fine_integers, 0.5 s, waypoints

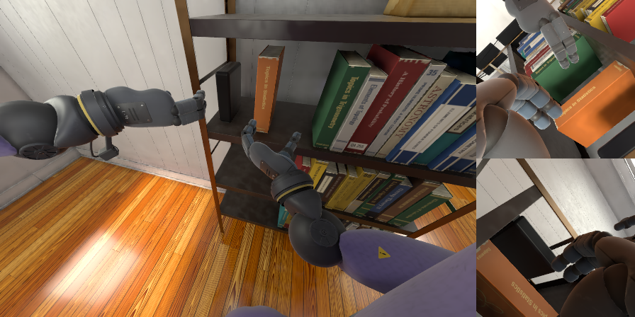R 452 -246 77, 64 -73 23, 75 66 2, 78, tips 17 -6 105, 26 87 106, 7 87 106. L 563 -97 141, 71 -71 -1, 71 71 0, 62, tips 17 -1 105, 26 -79 107, 7 -79 107. Head -28 43. Camera 241 -49 271, 64 -34 -69, -47 -88 0
45234,-24604,7723,5789,12396,-7023,7818,1671,-643,10534,2632,8736,10641,718,8736,10641,56319,-9700,14060,6187,14939,-6085,6192,1688,-139,10536,2632,-7891,10670,718,-7891,10670,-4906,7517

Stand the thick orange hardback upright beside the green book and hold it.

45129,-24595,4289,5787,12392,-7024,7843,1680,-722,10551,2632,8718,10610,718,8719,10610,56230,-9671,10678,6181,14930,-6105,6225,1690,-125,10533,2632,-7841,10671,718,-7860,10675,-4905,7517
